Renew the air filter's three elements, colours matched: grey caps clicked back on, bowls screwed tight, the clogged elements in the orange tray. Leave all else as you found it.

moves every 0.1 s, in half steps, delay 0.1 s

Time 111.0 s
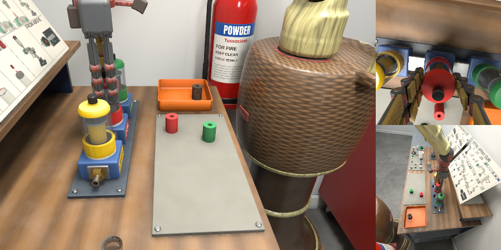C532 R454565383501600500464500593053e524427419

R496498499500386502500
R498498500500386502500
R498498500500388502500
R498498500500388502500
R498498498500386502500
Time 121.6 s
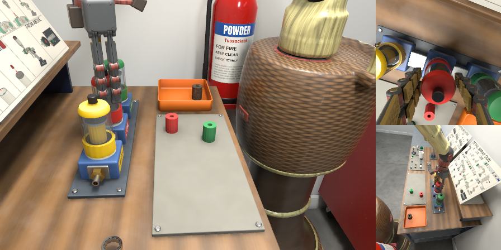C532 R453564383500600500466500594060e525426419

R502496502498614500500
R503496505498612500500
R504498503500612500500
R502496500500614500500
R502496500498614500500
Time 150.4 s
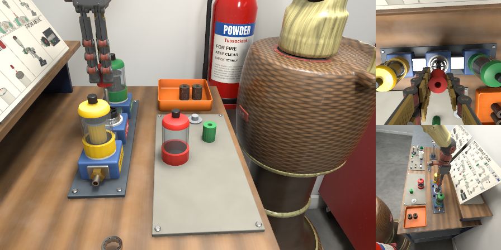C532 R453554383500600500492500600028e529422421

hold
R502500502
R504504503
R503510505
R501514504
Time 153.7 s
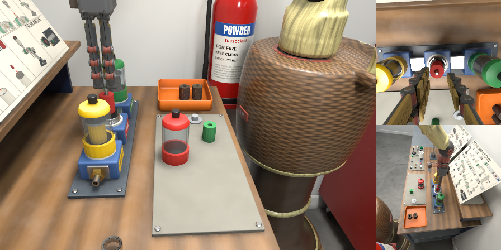C532 R455556384499600500492500600033e530422422

R589502541
R597516544
R599530544
R595538542
R589546539
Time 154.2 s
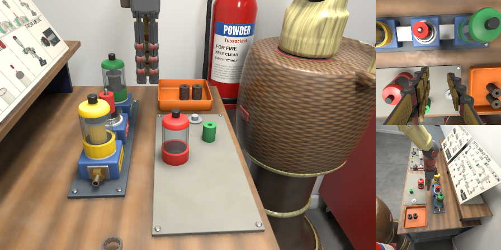C532 R477558393499600500492500600033e544415428

R585552538
R578554535
R566552530
R548540521
R530526514
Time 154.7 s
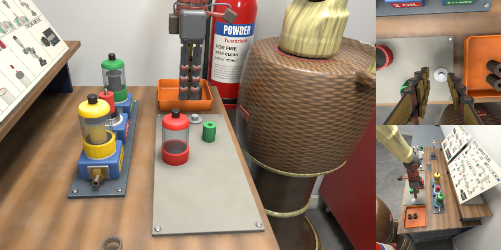C532 R498572402499600500492500600033e549416430

R513510508
hold
hold
R502510502
R502524502
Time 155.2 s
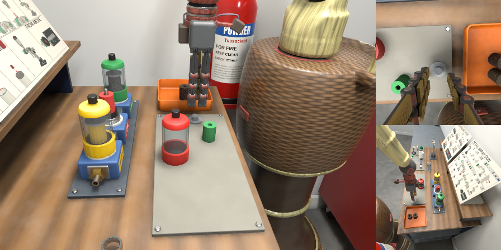C532 R502576404500600500492500600033e549417430

R502542502
R500550502
R502544502
R500526502
R502510502
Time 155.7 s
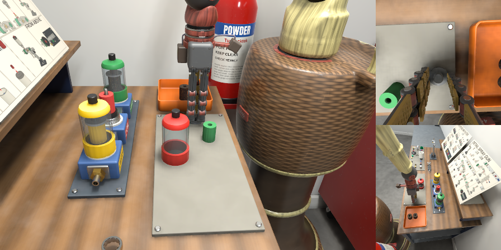C532 R501587404500600500492500600033e540422425

hold
hold
R502496502500500500475
hold
hold
hold
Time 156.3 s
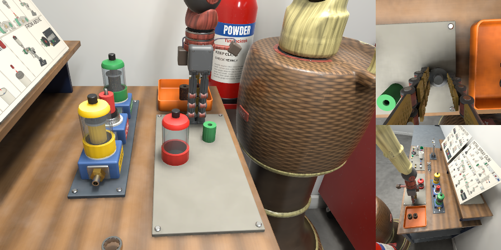C532 R502588404500600500492500600033e539423425

hold
hold
hold
hold
hold
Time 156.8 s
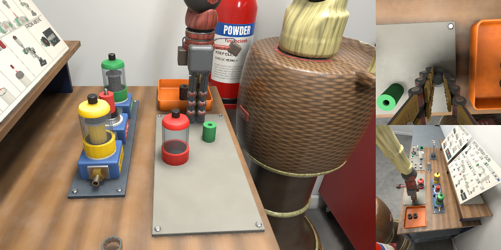C532 R502588404500600500492500600016e539423425

hold
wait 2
R502484502
R498468502
R486448496
R471434490
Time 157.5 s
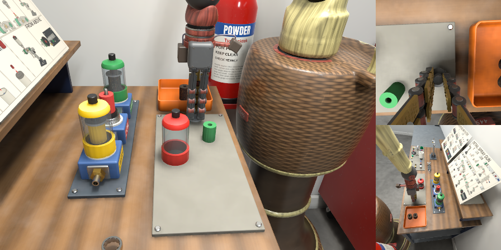C532 R501585404500600500492500600016e541422426

R450424481
R437422475
R426424469
R422430469
R418438466
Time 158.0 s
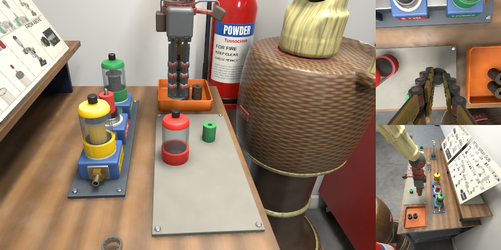C532 R488567398500600500492500600016e546416429

R414446466
R408454463
R408466463
R418484468498500502500
R431498474
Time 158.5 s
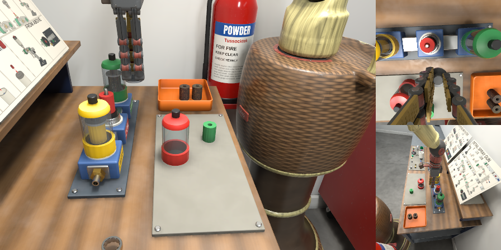C532 R465555388501600501492499600016e536418425

R452506481
R473504490
R490502497
hold
hold
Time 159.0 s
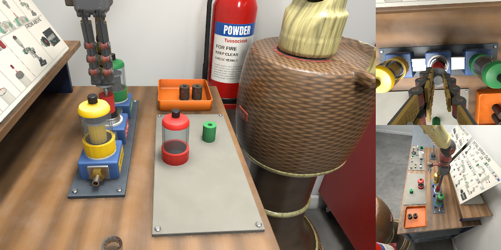C532 R453556383500600500492500600016e529423421

hold
R502500502
R501504504
R503510505
R502514502
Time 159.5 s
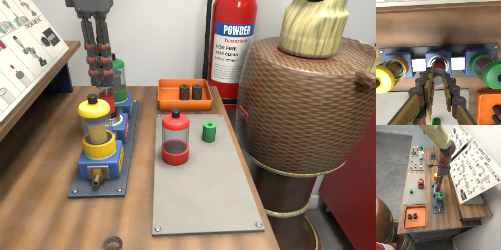C532 R453557383500600500492500600016e528423421

R502516502
R502516502
R504514503
R502512502
R502512502
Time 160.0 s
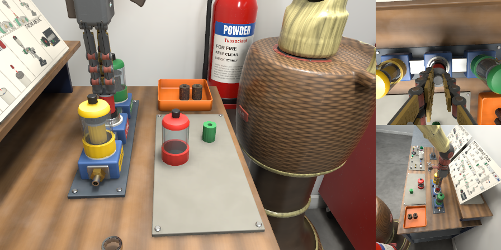C532 R453561383500600500492500600016e526425420

R502516502
hold
hold
R504504503
R504494503
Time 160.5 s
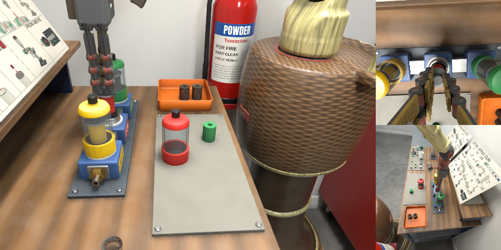C532 R453561383500600500492500600016e526425420

R504492503
hold
hold
R504492503500498500516
hold
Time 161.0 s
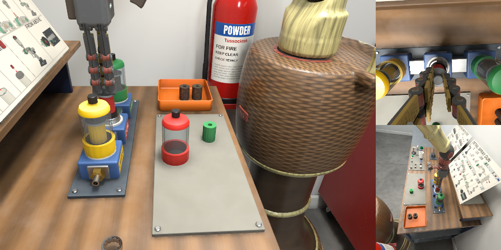C532 R453561383500600500492500600016e526425420

R504492503498500500500
hold
hold
hold
hold
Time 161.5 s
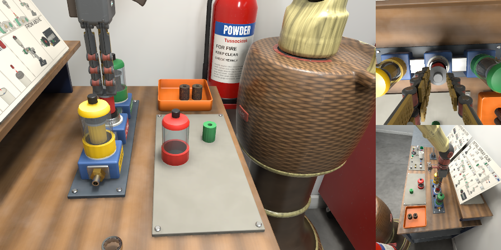C532 R454561383500600500492500600032e527424420

hold
hold
hold
R502484502500488500535
R502472502500476500500
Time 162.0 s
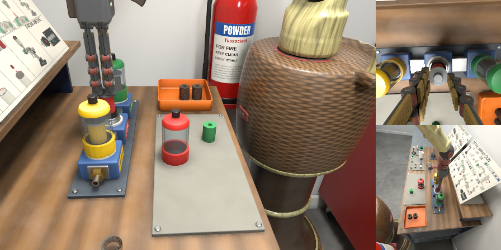C532 R454561383500600500491500600032e527424420

R506464499500470500500
R517464496500468500500
R536472485500468500500
R558482476500470500500
R577496467500470500500
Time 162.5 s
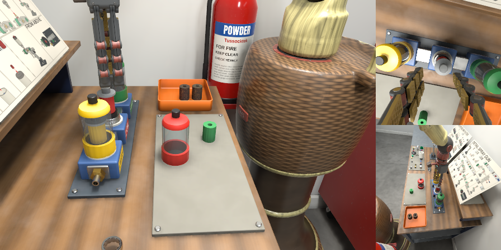C532 R458553381500600500464500593059e532421422

R588506462500470500500
R593514459500470498500
R592518461500470498500
R582516463498468500500
R573516470498468500500
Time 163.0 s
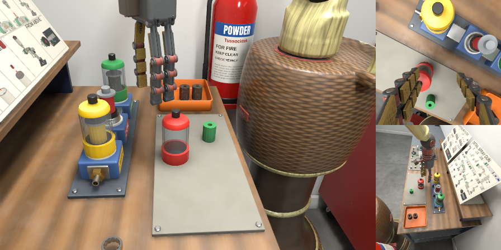C532 R481557370500600501440499580067e543417419

R551510479498470498500
R532506488500472498500
R515502496500482498500
Re489492490
R502496502498500500500
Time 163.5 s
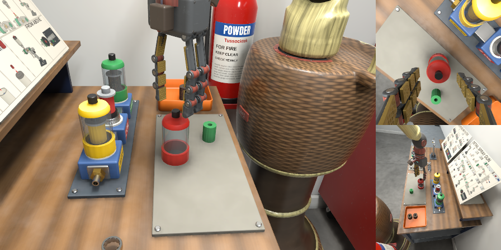C532 R491559366500600501424500564067e547417417

hold
hold
R501508504
R501522506
R499542504
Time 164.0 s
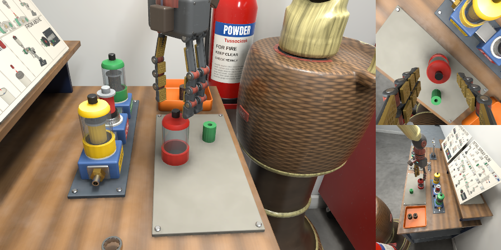C532 R491561366500600500424500565067e546417416

R500554502
R501558504
R501550504
R501536504
R502522502
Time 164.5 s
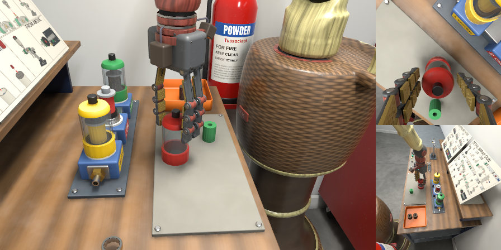C532 R491575366500600500424500565067e540423411

R502506502
Re488502488
R502496502
R502498502500500500474
hold
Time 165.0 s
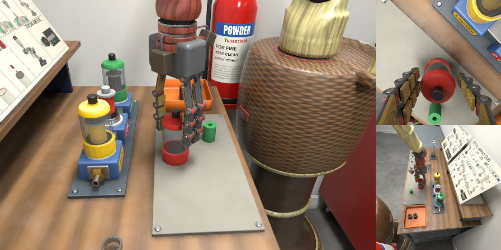C532 R491577366500600500424500565067e538424409

hold
R502496502
hold
hold
hold
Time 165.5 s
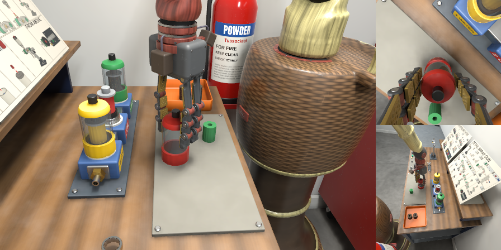C532 R491577366500600500424500565054e538424409

hold
hold
hold
hold
hold
R502482502500488500500
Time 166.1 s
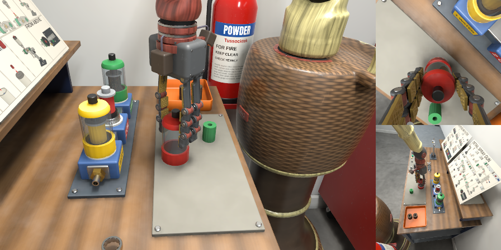C532 R491577366500600500424500565052e538424409

R499464504500474500500
R493434505500468500500
R486414510500470500500
R469400516500470500500
R454400524500470500500
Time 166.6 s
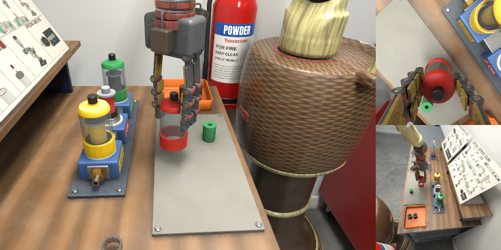C532 R489565367500600500412500548052e543419414

R437406531500470500500
R424420538502470500500
R411436542502468500500
R405454545502468502500
R407476543502470502500
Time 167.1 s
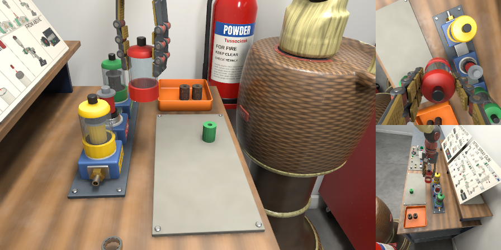C532 R472544375501600499402501522052e543414423

R417494541502470502500
R441506530500470502500
R465510519500472502500
R486506510502482502500
R497498506
